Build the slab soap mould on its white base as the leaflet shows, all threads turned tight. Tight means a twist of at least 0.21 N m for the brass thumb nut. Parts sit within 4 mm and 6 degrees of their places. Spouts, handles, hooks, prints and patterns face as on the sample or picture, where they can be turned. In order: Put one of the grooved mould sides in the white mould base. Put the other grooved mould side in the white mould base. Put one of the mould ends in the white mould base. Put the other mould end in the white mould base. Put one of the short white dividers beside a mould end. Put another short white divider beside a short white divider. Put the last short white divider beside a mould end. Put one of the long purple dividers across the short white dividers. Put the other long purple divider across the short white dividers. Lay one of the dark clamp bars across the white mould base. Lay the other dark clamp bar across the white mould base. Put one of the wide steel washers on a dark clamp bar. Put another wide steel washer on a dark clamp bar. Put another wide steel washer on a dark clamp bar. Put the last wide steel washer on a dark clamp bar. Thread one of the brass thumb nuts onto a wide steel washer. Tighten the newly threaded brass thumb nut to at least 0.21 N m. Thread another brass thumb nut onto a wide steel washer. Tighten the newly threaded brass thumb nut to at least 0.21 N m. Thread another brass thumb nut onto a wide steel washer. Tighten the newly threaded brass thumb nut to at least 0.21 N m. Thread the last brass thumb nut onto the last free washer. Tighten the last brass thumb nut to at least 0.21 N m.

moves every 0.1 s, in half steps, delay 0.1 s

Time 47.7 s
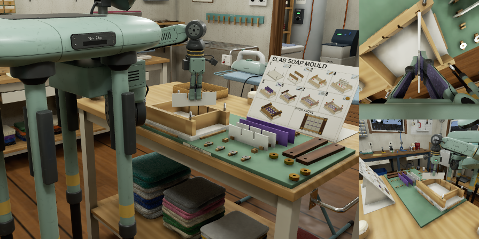C518 R514590610500600500520500402003e426555624

R427508587502444501500
R443514568502456501500
R465518544502472501500
R484518523502486501500
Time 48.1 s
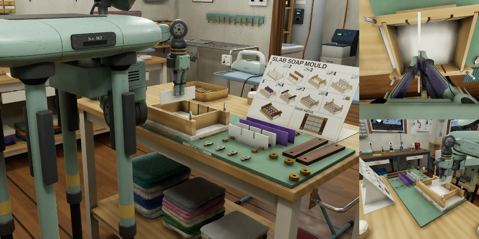C518 R497592630501600500561499421003e411557617

R495512508
R499504502
R500500500500500500500
hold
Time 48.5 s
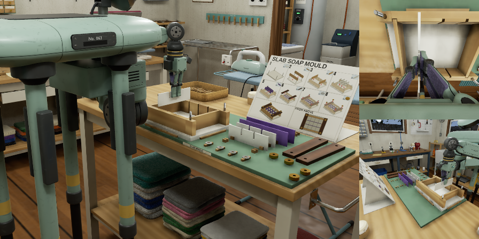C518 R495594633500600500566500425003e410558617

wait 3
R503504499
R503506499
R501510498
R500510500
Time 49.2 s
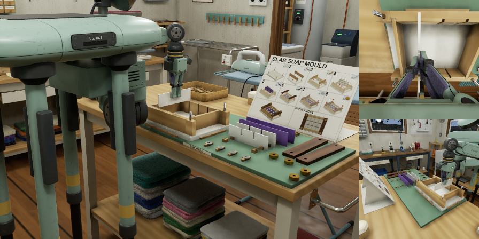C518 R496595633500600500566500425003e410558617

R499508502
R500506500
hold
hold
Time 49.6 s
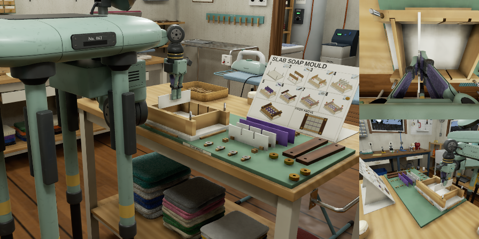C518 R496597633500600500566500425003e409559617

R500500500
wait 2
R500506500
R500514500
R500530500
R500540500
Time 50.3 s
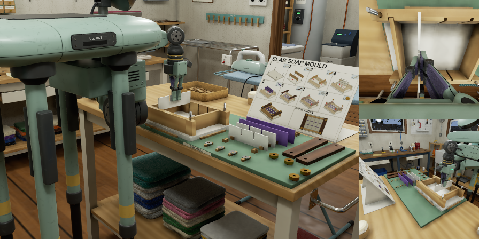C518 R496599633500600500566500425003e409559617

R499548502
R500546500
R500534500
R500520500
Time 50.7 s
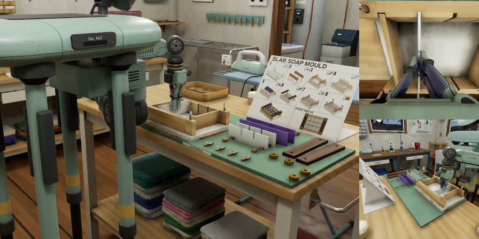C518 R496608633500600500566500425003e408563618

R499510502
R500504500499500502512
hold
R500502500
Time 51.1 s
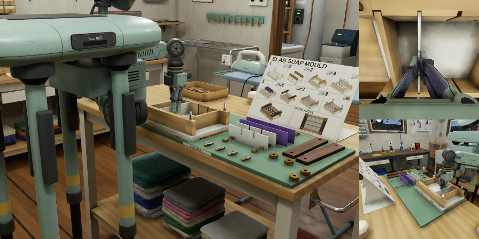C518 R496610633499600500566500425005e408565618

hold
hold
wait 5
R500494500
R500484500
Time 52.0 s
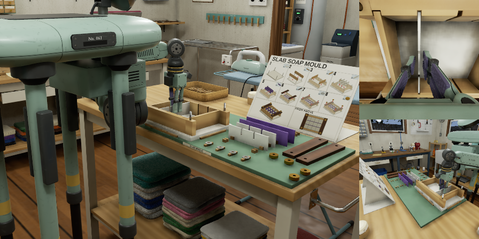C518 R495610633499600500566500425018e408565618

R501464498
R503448495500502500500
R517450484500512500500
R532460471500522500500
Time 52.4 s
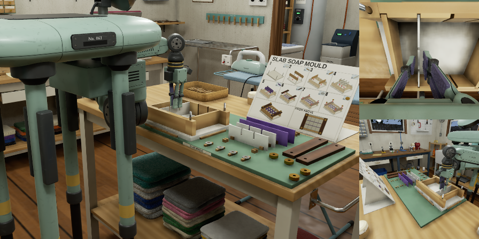C518 R496604633500600500566500425018e409561618

R553480448500536500500
R571492431500550500503
R583500420500558500503
R590500415500562500500
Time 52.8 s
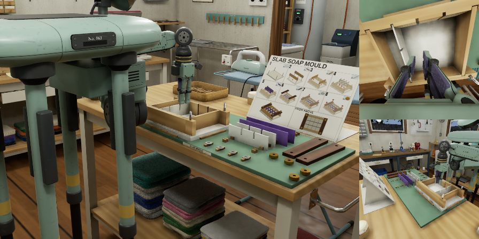C518 R505598623499600500547501411019e418558622

R594500410498564499500
R591500410498564499500
R590502412498564499500
R589502414498562499500
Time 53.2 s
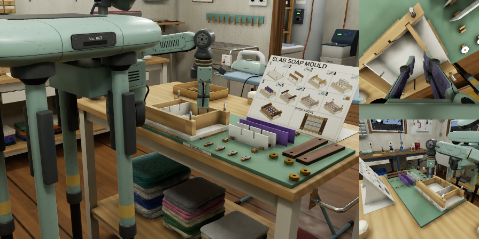C518 R524598606499600500503500400021e439557629

R590500412498562499500
R593500412499562497500
R593502412501564498500
R588506416501560498500
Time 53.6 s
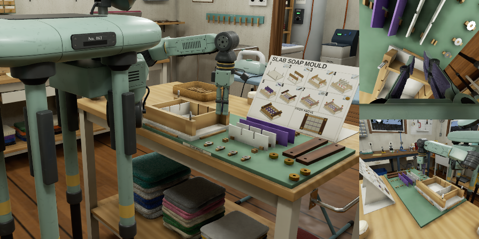C518 R542598588499600500460500408021e465556630

R572518429498550499500e601518481
R557528446498540499500e578526485
R537528467498526499500
R519520484499512497500
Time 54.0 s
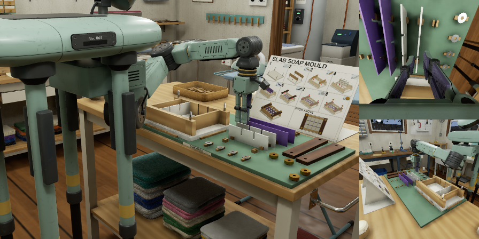C518 R558601573499600500429500429021e487558625

R506510494499504497500
hold
hold
hold
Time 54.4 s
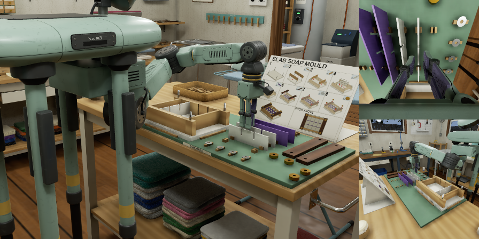C518 R560604570500600500425500434021e490560625

hold
R501504503
R502510501
R502522501
R500532500
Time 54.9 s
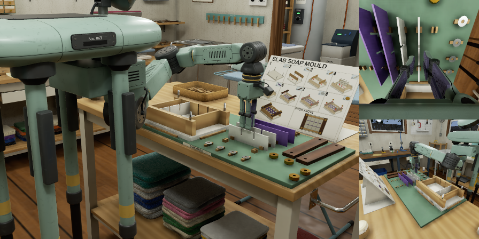C518 R560605570500600500425500434021e490560625

R500538500
R500538500
R500528500
R500516500500500500479
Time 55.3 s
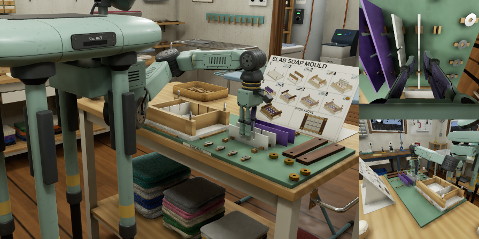C518 R560612570500600500425500434021e490564626

hold
hold
hold
hold
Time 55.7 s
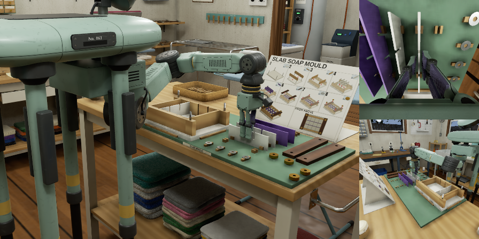C518 R560614570500600500425500434009e490564626

hold
hold
hold
R500492500
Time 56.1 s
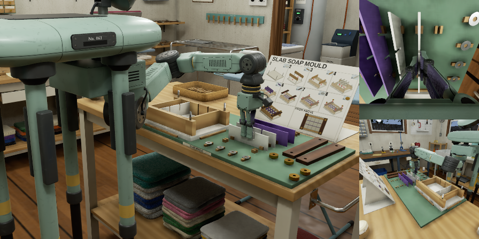C518 R560614570500600500425500434003e490564626

R499482502
R493460507500494500500
R481438516500486500500
R459418536500468500500
